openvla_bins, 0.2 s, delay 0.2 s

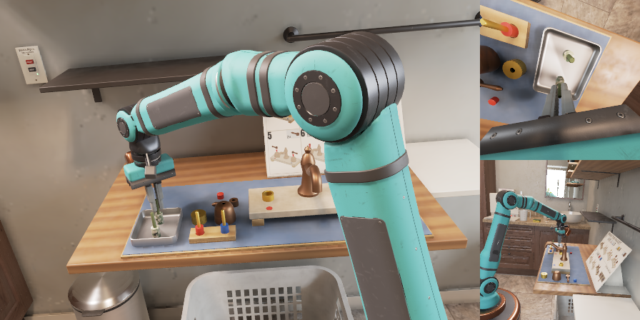R -209 112 1035, 8 90 44, -86 28 -42, 7. Camera 1364, -9 -90 -44

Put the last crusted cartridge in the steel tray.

128 128 128 128 128 128 79
